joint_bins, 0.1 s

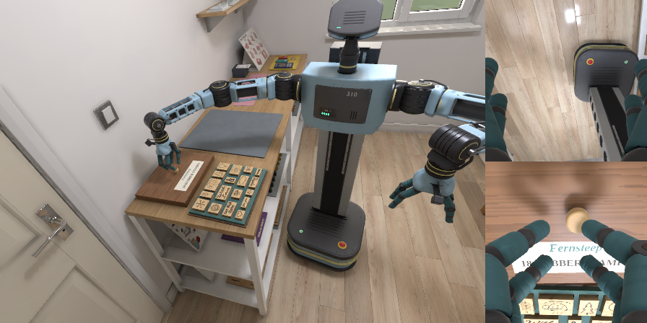R joints 91 70 -94 45 -87 88 -35, 458 -632 99, 0 1 -100, -98 -18 0, 26, tips 18 -21 132, 19 21 131, -19 21 131, -19 -21 132. L joints 99 68 -88 113 97 -98 135, 431 285 181, 0 0 -100, 0 -100 0, 112, tips 19 66 131, 19 -66 131, -19 -66 131, -19 66 131. Torso joints 663. Base. Camera 1023 110 777, -65 -42 -64, -45 88 -12

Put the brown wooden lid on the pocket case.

127 122 128 114 128 129 119 61 128 128 128 128 128 128 128 128 128 128 128 128 128 128 128 128 128 128 128 255 128 128 128 128 128 128 128 128 128 128 128 128 128 128 128 128
